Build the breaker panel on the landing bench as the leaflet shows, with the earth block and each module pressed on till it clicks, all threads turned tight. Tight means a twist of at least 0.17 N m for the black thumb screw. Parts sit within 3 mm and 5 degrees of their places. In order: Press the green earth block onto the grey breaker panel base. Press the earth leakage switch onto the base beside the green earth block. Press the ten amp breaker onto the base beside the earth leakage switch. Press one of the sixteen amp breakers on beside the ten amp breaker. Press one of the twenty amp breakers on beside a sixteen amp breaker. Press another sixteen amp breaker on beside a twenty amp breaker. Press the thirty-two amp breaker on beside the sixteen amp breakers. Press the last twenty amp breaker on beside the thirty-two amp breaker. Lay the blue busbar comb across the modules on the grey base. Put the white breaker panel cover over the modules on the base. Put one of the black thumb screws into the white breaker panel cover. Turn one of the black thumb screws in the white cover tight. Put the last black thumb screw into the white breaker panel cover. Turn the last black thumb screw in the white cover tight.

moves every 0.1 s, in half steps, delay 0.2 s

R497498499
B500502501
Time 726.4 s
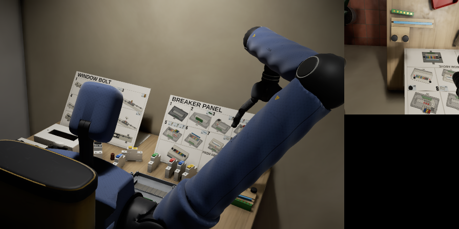C524 R590632542500600499409500542152t500408677i515590678m485590678e581550431

B500508505
R494496499 B501517511
B501525516
B501533520
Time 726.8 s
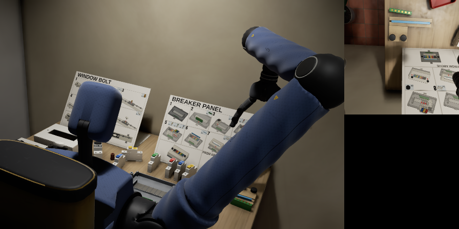C524 R588633545499600499409499541152t500408677i515590678m485590678e580551433

B501541525
B502547529
B502553533
B501559537
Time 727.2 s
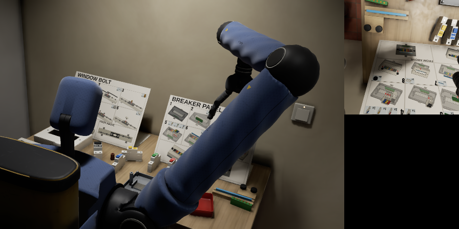C524 R562632564500600499406500533152t500408677i515590678m485590678e563550452

B501564540
B501567542
B501570543
B501571544
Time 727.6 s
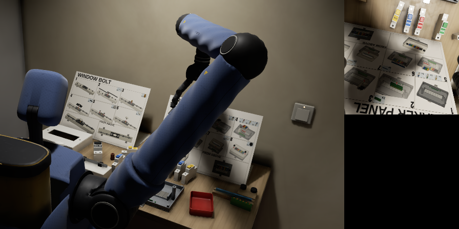C524 R523632588500600499402500522152t500408677i515590678m485590678e537550477

B501572545
B501570544
B501569543
B501566541
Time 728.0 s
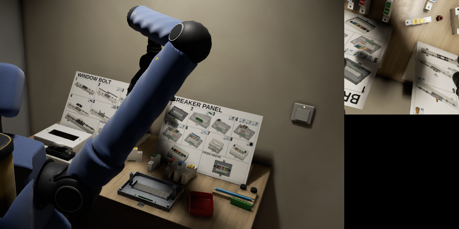C524 R482632607500600499401500511152t500408677i515590678m485590678e513550495

B501562539
B501558537
B501552532
B501546528
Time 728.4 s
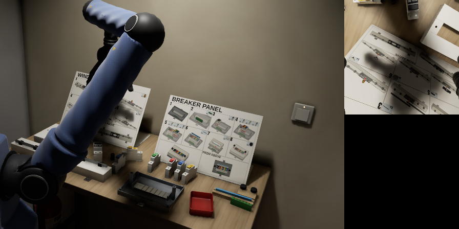C524 R437632622500600499400500499152t500408677i515590678m485590678e481550515

B501538524
B501530519
B501523514
B501514509
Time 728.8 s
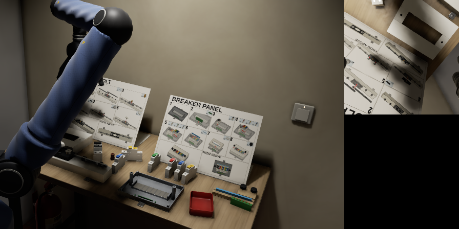C524 R404632629500600499401500490152t500408677i515590678m485590678e453551528

hold
hold
hold
hold
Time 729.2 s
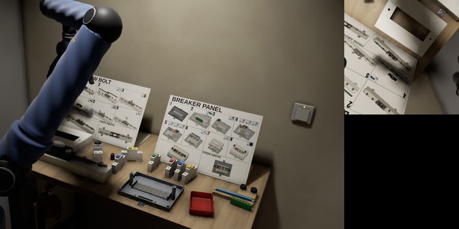C524 R398632630500600499401500488152t500408677i515590678m485590678e448551530

hold
hold
hold
hold
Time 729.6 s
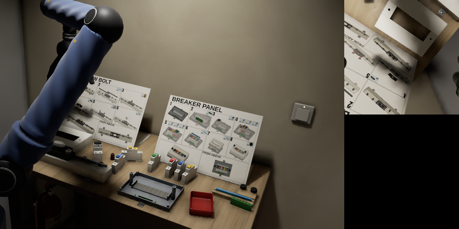C524 R398632630500600499401500488152t500408677i515590678m485590678e448550530

R498496497
R496490498e502496503
R496482498e502488503
R498476497e505480504
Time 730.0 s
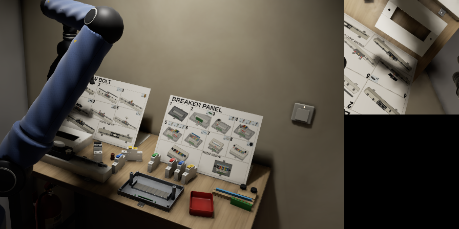C524 R398632630500600499401500488152t500408677i515590678m485590678e448550530

R498470497e505474504
R499462498e505468504
R499456498e502462503
R498450497e498458501
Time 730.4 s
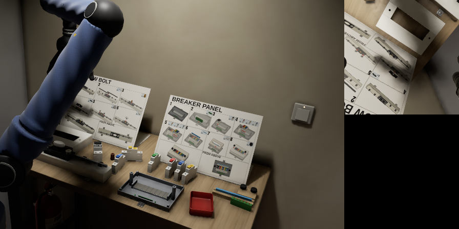C524 R398626630500600499401500488152t500408677i515590678m485590678e448544530

R498446497e497456499
R498450497e499458503
R498452497e502460503
R498456497e502462503
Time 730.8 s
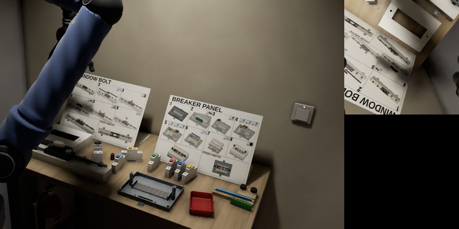C524 R398616630500600499401500488152t500408677i515590678m485590678e447536529

R499456498e502462503
R499458498e503462505
R496456498e503462505
R496458498e505462504
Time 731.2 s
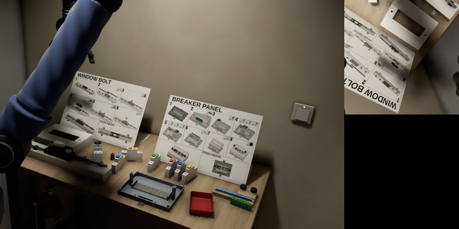C524 R398607630500600499401500488152t500408677i515590678m485590678e447527529

R498456497e504460502
R498452497e502460503
R498454497e502462503
R498458497e502462503
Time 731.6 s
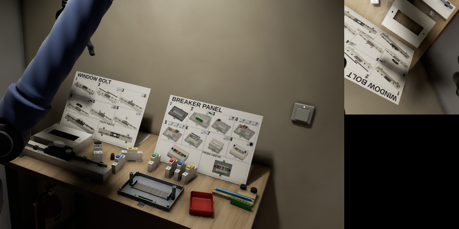C524 R398597630500600499401500488152t500408677i515590678m485590678e447516529

R498460497e505462504
R498454497e504460502
R498454497e503462505
R498456497e503462505
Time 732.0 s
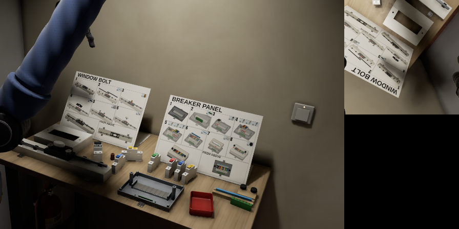C524 R398588630500600499401500488152t500408677i515590678m485590678e447507529

R498456497e502460503
R498456497e502460503
R496458498e505462504
R496456498e505462504
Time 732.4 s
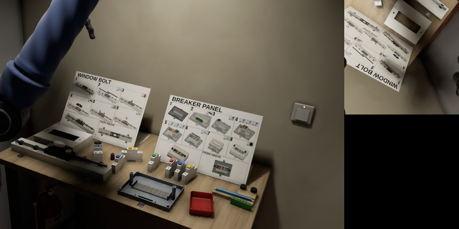C524 R398579630500600499401500488152t500408677i515590678m485590678e447498529

R498454497e502460503
R498454497e502460503
R498454497e502462503
R498458497e505464504
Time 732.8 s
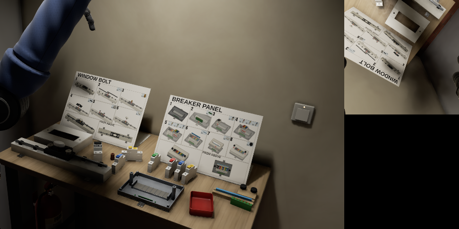C524 R398571630500600499401500488152t500408677i515590678m485590678e447491529

R498458497e505462504
R498454497e503460505
R498454497e502460503
R496456498e502460503
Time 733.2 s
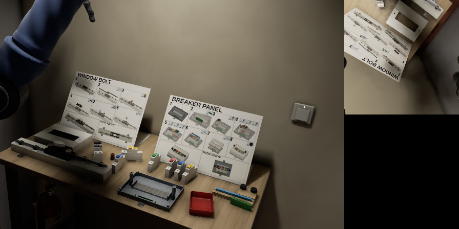C524 R398562630500600499401500488152t500408677i515590678m485590678e447482529

R496458498e505462504
R498456497e505462504
R498458497e505462504
R497462495e508464504
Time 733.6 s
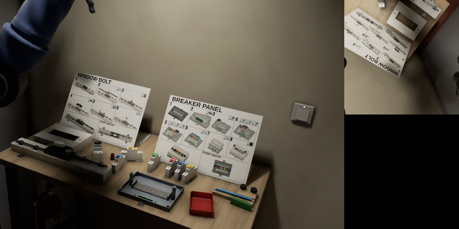C524 R398553630500600499401500488152t500408677i515590678m485590678e447473529

R497468495e512470507
R498476497e509480506
R498484497e505488504
R498492497
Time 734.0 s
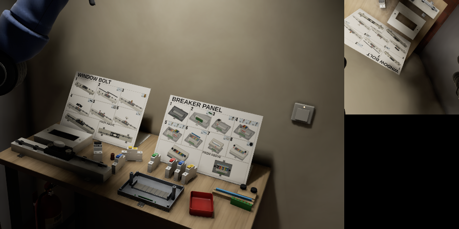C524 R398546630500600499401500488152t500408677i515590678m485590678e448465530

hold
hold
hold
R506504491t500504500i500496500m500496500
R516514484t500512500i500488500m500488500e512504482
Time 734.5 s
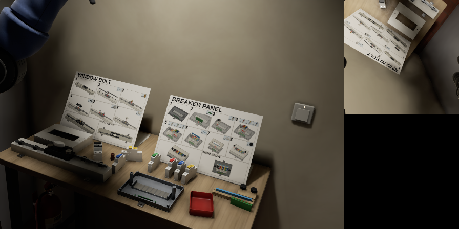C524 R398545630500600499401500488152t500408677i515590678m485590678e448463530

R535528474500504500500e522506465
R552540462502506499500t500510499i500490499m500490499e548520460
R570554450503506501500t500507499i500489499m500489499
R584564446503506501500t500507500i500489500m500489500e574542445
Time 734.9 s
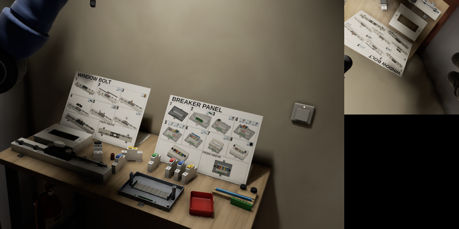C524 R402549627500600499401500489139t500419677i515580679m485580679e451464526

R590570444500506500500t500506500i500488500m500488500e562536434
R588568441501506497500t500507500i500487500m500487500e564544437
R587568439501508497500t500507500i500489500m500489500e564548437
R589570439501508497500t500508500i500495500m500495500e548536429
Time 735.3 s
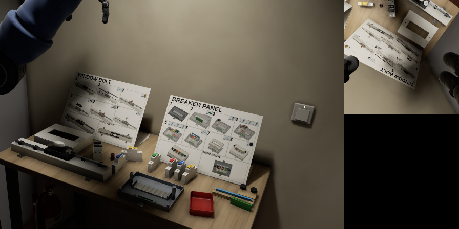C524 R422565615499600500400499494114t500428677i515565678m485565678e470475510

R591568441502506499500t500508500i500497500m500497500e547540430
R589568439502506499500t500509500e551550432
R592570440501508497500t500505501i500492500m500492500e528530430
R592570440501508497500t500501500i500499500m500499500e521528431
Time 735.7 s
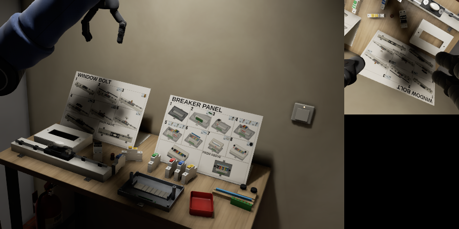C524 R439579604499600501400499499098t500437677i515557678m485557678e478482498

R589568439501508497500t500504500i500496500m500496500e530542434
R592568440502508496500t500502499i500503500m500503500e534552436
R595568440501508494500
R592568440499506496500
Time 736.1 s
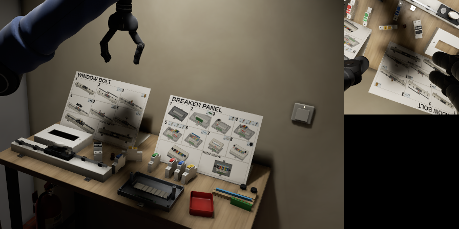C524 R459595591499600502400499504089t500442677i515553678m485553678e485490483

R591568441501506497500
R593568442501508497500
R593566442502508496500
R593568442501508494500
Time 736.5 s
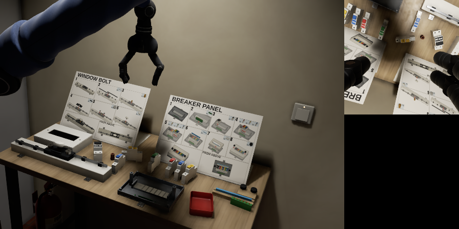C524 R480611579499600503400499509089t500443676i515555678m485555678e491501469

R595568440501508494500
R595568440499508496500
R594566443501508497500
R596568442501508497500
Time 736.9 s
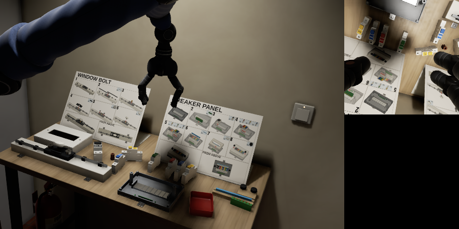C524 R502629565500600504401500515089t500443676i515555678m485555678e492508457

R596568442502506496500
R594568443502506496500
R596568442502508496500
R597568444501508494500
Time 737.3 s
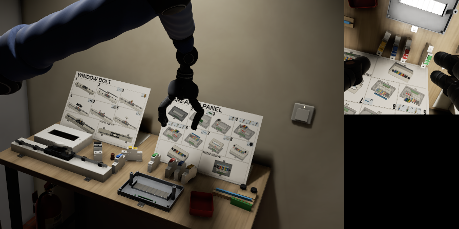C524 R520643555500600504402499519089t500443676i515555678m485555678e493512453

R597568444499508496500
R596568445501508497500
R597568444502508496500
R596568442502508496500
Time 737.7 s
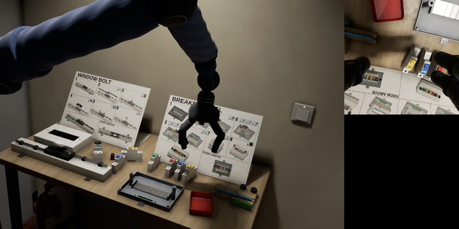C524 R543660541501600505403500525089t500443676i515555678m485555678e497520452

R594566443499508496500
R591564445499506496500
R579554456502506496500
R563542465
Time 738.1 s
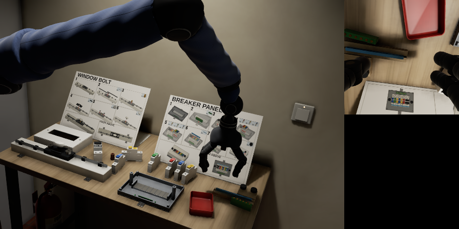C524 R561675530501600506405500530089t500443676i515555678m485555678e501526453

R539524476499504496500
R522512485e512524511
R509502496
hold
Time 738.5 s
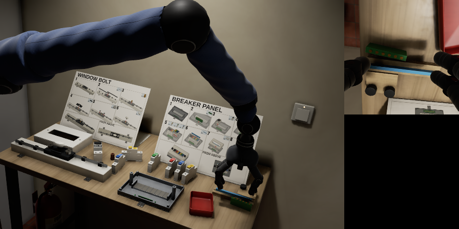C524 R574685523502600506406500533089t500443676i515555678m485555678e504532456

hold
hold
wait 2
R494494502
hold
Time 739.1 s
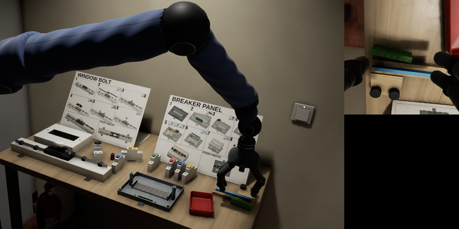C524 R576686522504600506406501533089t500443676i515555678m485555678e505534456

hold
R498496501
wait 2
R501500497
R504504495
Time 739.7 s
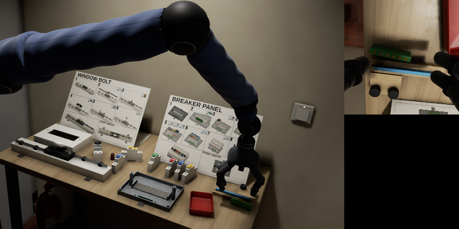C524 R575685522504600506406502533089t500443676i515555678m485555678e504533456

R512512492500502500500
R517522489
R516534492501502502500
R511546498
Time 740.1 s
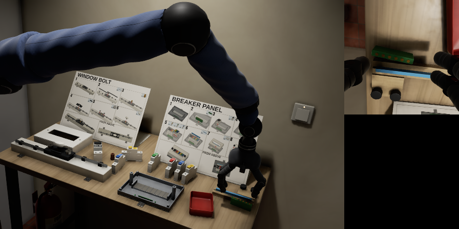C524 R577687521504600506406501534089t500443676i515555678m485555678e505534456

R504544502502502499500
R501532502
R498516501
R496508501
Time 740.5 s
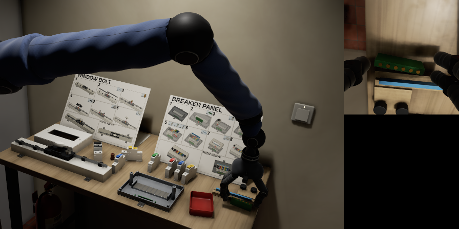C524 R580697520503600507406500535089t500443676i515555678m485555678e508540459

hold
hold
R498498501
hold
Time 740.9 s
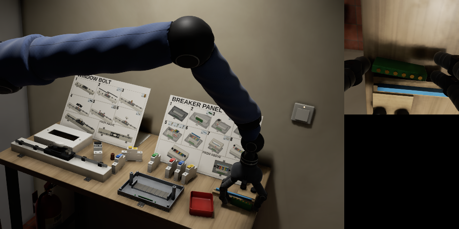C524 R580699520503600507406501535089t500443676i515555678m485555678e509542460

Rt500503500i500497500m500497500
Rt500512500i500489500m500489500
Rt500512500i500488500m500488500
Rt500512500i500488500m500488500
Rt500499500i500488500m500501500
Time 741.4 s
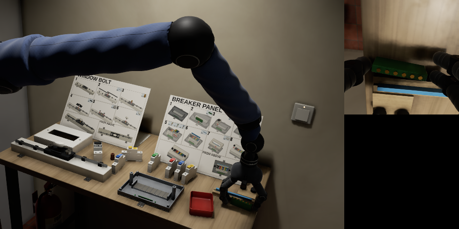C524 R580700520503600507406501535082t500447676i515552678m485552678e509542460

Rt500502500i500499500m500498500
Rt500512498i500495499m500490499
Rt500523496i500489497m500481497
Rt500527494i500484496m500477496
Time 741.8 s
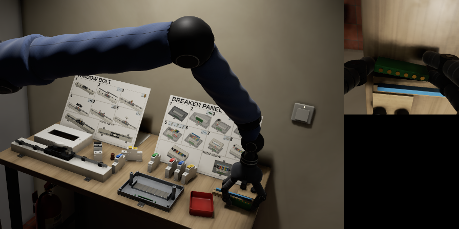C524 R580699520503600507406501535071t500451677i515539678m485550678e509542460

Rt500524495m500475496
Rt500525494i500491498m500469495
Ri500494500m500466495
Ri500496500
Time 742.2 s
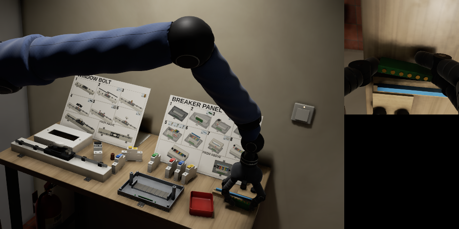C524 R580700520503600507406501535058t500458676i515525674m485553678e509542460

hold
R497490499
R497484499
R492472496500496500500
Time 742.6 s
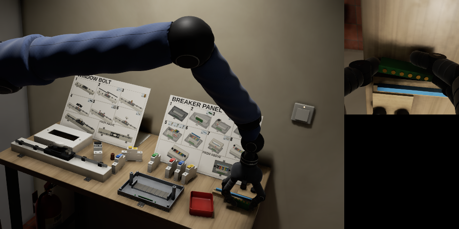C524 R580700520503600507406501535056t500459676i515520674m485553678e509542460

R484460491498488501500e494486494
R469444482498476501500
R453430474500462500500
R432428471500442500500
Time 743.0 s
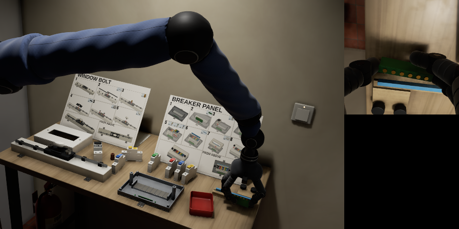C524 R578694519503600506405501531056t500459676i515520674m485553678e507538458

R417436477499426503500
R412458492499416503500e475440512
R415482507499412503500e485456525
R415496514499410503500
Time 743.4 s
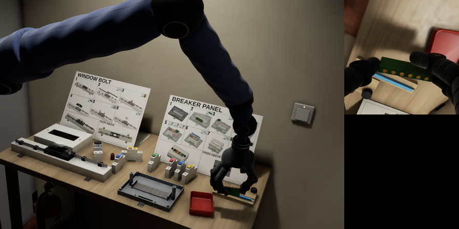C524 R565680514500600507400501491056t500459676i515520674m485553678e498521453

R416494516501410502500
R415492514501412502500
R414490512501412502500e493466543
R412492513501410502500e493470543
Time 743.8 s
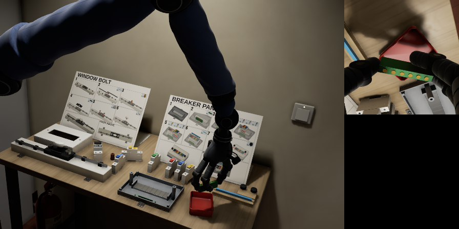C524 R547678516495600505428500431056t500459676i515520674m485553678e494510459

R414494512500412500500e493472546
R415496514500412500500e493474551
R415498514499412503500e496478548
R415506514499410503500
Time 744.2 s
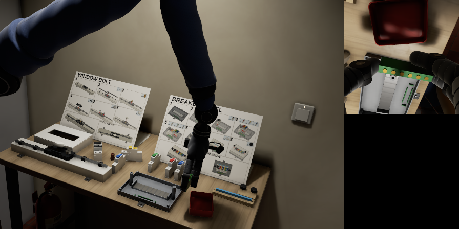C524 R529677518493600500486499401056t500459676i515520674m485553678e490500467

R418512514500412500500
R418520514500412500500
R418524514500412500500
R418536507501414502500e524524546
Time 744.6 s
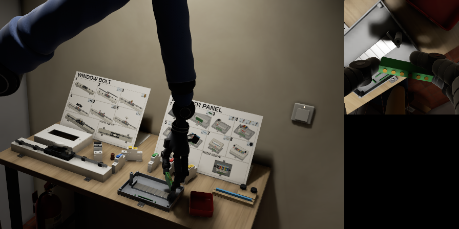C524 R511678521494600495550499414056t500459676i515520674m485553678e488495478

R418548497499418503500e534540542
R438550494500440500500
R467542494500468500500
R485528496500488500500
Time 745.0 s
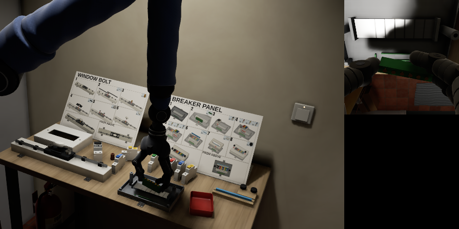C524 R494687523497600492593500462056t500459676i515520674m485554678e492498488

R494516499
R497504499
hold
hold
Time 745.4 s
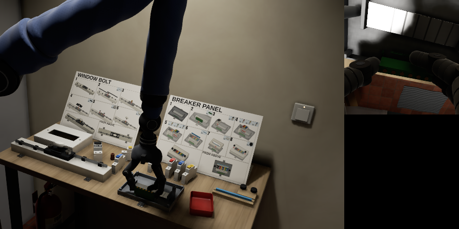C524 R490694522498600491597500476056t500459676i515520674m485554678e497505492

hold
hold
R499498498
hold
R498498497
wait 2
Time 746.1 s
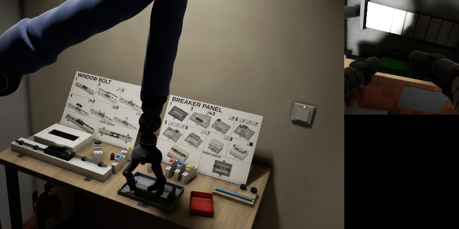C524 R490694522498600491597500476056t500459676i515520674m485554678e497505492

hold
R500498500
R499500503499500498500
R501504504498500497500
R501504504496500498500
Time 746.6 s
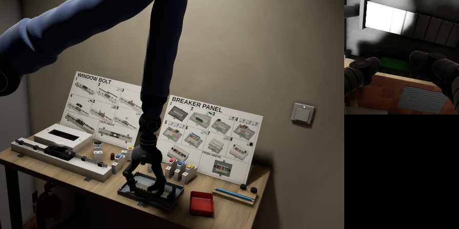C524 R490694522498600491597499476056t500459676i515520674m485554678e497505492

R499504503496500498500
R498504501
R497504499
R498504497
